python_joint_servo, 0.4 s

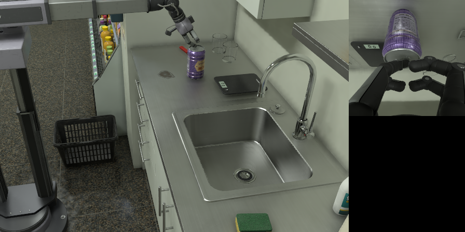R joints -93 165 201 0 -60 -90, 4 966 167, -2 49 -87, -100 -5 0, 0, tips 0 -1 148, 18 11 108, -18 11 109, -18 -11 109. Torso joints 961. Camera 1666 502 908, -81 18 -56, 21 98 1
arm.servo_j([-1.618, 0.165, 0.201, 0.002, -1.053, -1.572])
arm.gripper.move(0.000)
arm.move_thumb(0.000, -0.001, 0.148)
arm.move_index(0.018, 0.011, 0.108)
arm.move_middle(-0.018, 0.011, 0.109)
arm.move_ring(-0.018, -0.011, 0.109)
torso.move(0.961)

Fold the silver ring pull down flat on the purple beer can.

arm.servo_j([-1.617, 0.133, 0.169, 0.001, -0.822, -1.574])
arm.move_thumb(0.001, 0.000, 0.147)
arm.move_middle(-0.018, 0.012, 0.109)
arm.move_ring(-0.018, -0.012, 0.109)
